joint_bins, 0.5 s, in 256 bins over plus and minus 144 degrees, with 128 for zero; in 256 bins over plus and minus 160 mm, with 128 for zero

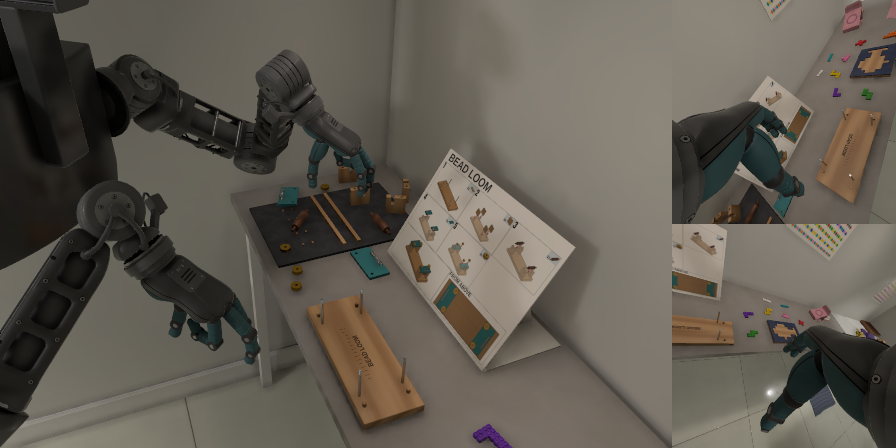R joints 45 42 -39 138 40 -110 60, 433 -155 298, 0 0 -100, 100 0 0, 96, tips 15 -12 123, 24 105 124, 6 106 125, -10 40 66. L joints 33 39 -13 132 37 -114 40, 472 257 324, 0 0 -100, -100 -10 0, 80, tips 15 2 124, 24 -92 126, 6 -96 125, -10 -40 66. Torso joints 409. Base. Camera 772 -625 866, -27 78 -56, 94 33 0

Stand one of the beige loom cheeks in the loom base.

128 128 128 128 128 128 128 255 128 128 128 128 128 128 128 128 128 128 128 128 118 144 130 124 128 137 145 110 128 113 128 128 138 128 128 143 128 128 128 128 129 128 128 128
